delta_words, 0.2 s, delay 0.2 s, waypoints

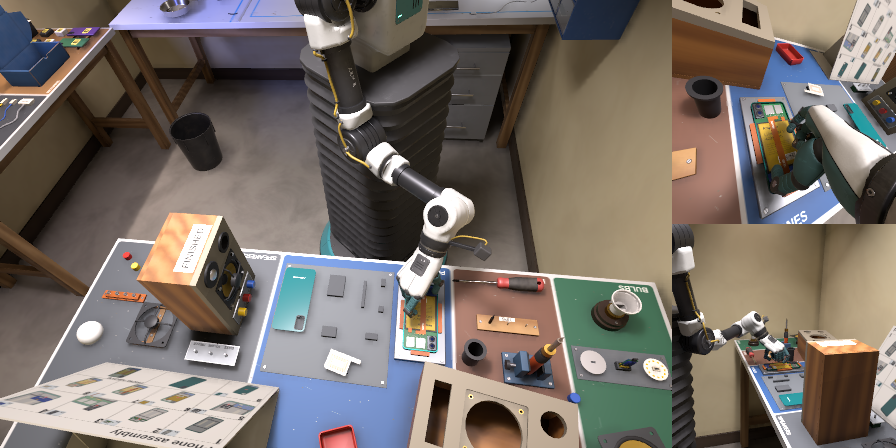R 129 833 369, 15 98 -14, -74 2 -68, 37, tips 14 11 112, 15 82 113, 6 44 74, -10 40 66, -21 39 60. Base. Camera 867, -7 81 59, 100 9 0

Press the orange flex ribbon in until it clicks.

R left 3 near 11 tipnear 2 ccw 31 tipright 2 open 1t500499500i500500500m500500500r500500500l500500499 B500500500
